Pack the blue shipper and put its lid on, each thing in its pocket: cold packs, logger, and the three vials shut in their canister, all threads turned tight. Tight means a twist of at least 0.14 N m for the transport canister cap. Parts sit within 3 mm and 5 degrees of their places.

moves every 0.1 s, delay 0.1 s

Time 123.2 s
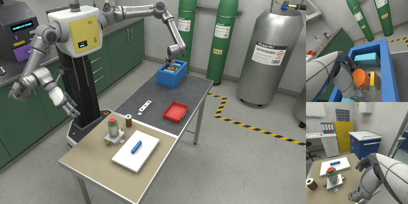C537 R401676463549585519536500407075t511506634i525596636m507597635r489544571e301682509 L537708638499600500514500401039t512489633i518415636m507452569r489454561e513601668

L499496500t500499500i499497499m500500507r500502507
L499484500i499500500m500500506r500501506
L499470500m500501505
L499457501r500500502
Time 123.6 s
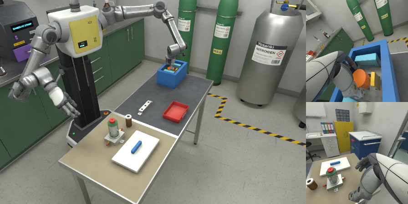C537 R401676463549585519536500407075t511506634i525596636m507597635r489544571e301682509 L537704638499600500514500401041t512489634i517410635m507453578r489457570e512598670

L499454501e494473510
L499462501
L499474500
L500487501
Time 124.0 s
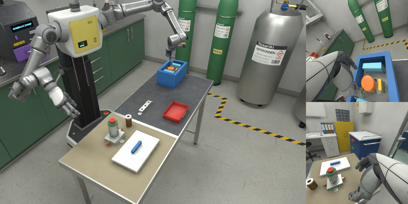C537 R401676463549585519536500407075t511506634i525596636m507597635r489544571e301682509 L537688638499600500514500401041t512489634i516410636m507453580r489457571e509589675

Lm500500501
hold
hold
hold
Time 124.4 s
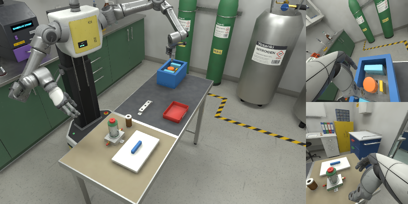C537 R401676463549585519536500407075t511506634i525596636m507597635r489544571e301682509 L537686638499600500514500401041t512489634i516410636m507453580r489457571e509588675

hold
L499500500
hold
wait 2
B501496500
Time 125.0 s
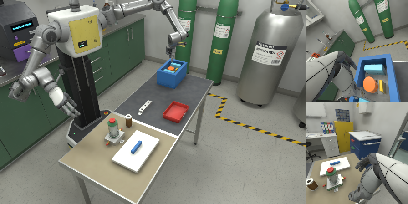C537 R401676463549585519536500407075t511506634i525596636m507597635r489544571e301682509 L537686638499600500514500401041t512489634i516410636m507453580r489457571e509588675

B503484500
R499500499 L498499499 B506469500
L496497496 B509455500
B511446500
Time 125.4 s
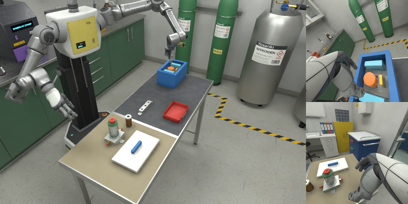C537 R396675453549585518536499407075t511506634i525596636m507597635r489544571e296682499 L532686629499600500514500401041t512489634i516410636m507453581r489457571e504588664

B511443500
B511445500
B509453500
B507464500
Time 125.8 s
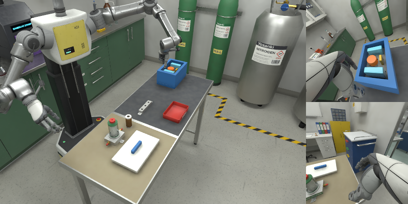C537 R385676432550585519536500407075t511506634i525596636m507597635r489544571e285682479 L521686607499600500514500401041t512489634i516410636m507453581r489457571e493588645

B504480500
hold
hold
hold
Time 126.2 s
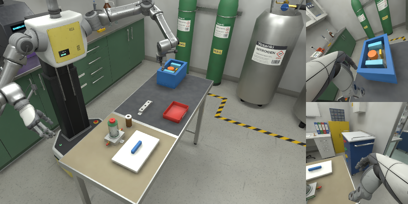C537 R383676428549585519536500407075t511506634i525596636m507597635r489544571e283682474 L519686604499600500514500401041t512489634i516410636m507453581r489457571e491588640

hold
hold
hold
hold
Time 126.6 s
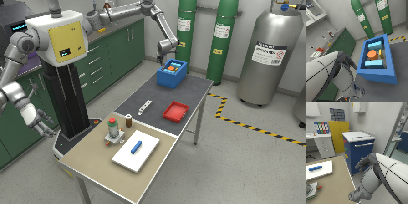C537 R382676428549585519536500407075t511506634i525596636m507597635r489544571e283682475 L519686603499600500514500401041t512489634i516410636m507453581r489457571e491588640

hold
L496499486500504499500i500501500
L491499468500508498500t501496501i500504500
L486499450500513497500t501493501i500508500
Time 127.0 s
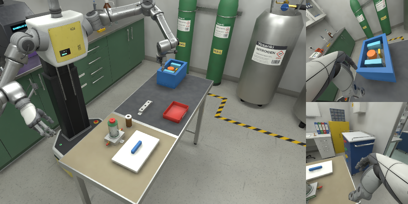C537 R383676428549585518536500407075t511506634i525596636m507597635r489544571e283682475 L517686598500600500509500400039t512488634i517411636m507453581r489457571e492588636

L483498441500516496500t502490500i500510499
L482498436500518495500i499505500
L482498435499518495500t501494500i500505500e500500445
L482498436498519495500t500498499i501508499m500500499e496498443
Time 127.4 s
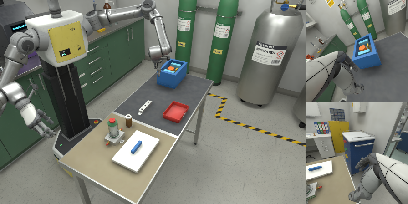C537 R383676428549585519536500407075t511506634i525596636m507597635r489544571e283682475 L511686572506600500484501401025t514478634i516420636m507453581r489457571e493589615

L482498436498520495500t499503500i500502500
L482499436498521495500t500501500
L482499436497521495500t500494499i500504499
L482500437497522495500t501482497i502517496m500500497r500500497
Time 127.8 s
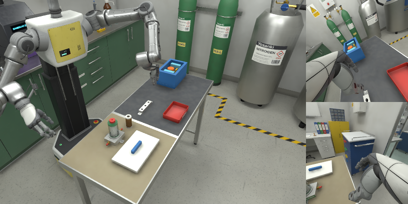C537 R383676428549585519536500407075t511506634i525596636m507597635r489544571e283682475 L504685544512599495456501410023t514477634i516424635m507453580r489457571e490589594

L483500437496522495500t500499500i500499500m500500501r500500501
L483500437495523495500r500500501
L484501437495523496500
L484502438495524496500
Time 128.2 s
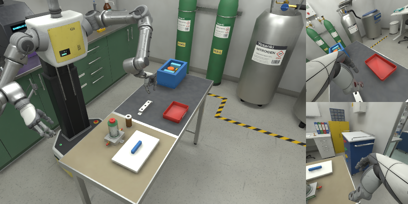C537 R382676428549585519536500407075t511506634i525596636m507597635r489544571e283682475 L498686517515598486430500429021t514475634i517423635m507453580r489457571e483590576

L484502438494525496500
L484503438493525496500
L485505438493526497500
L485507438492527497500
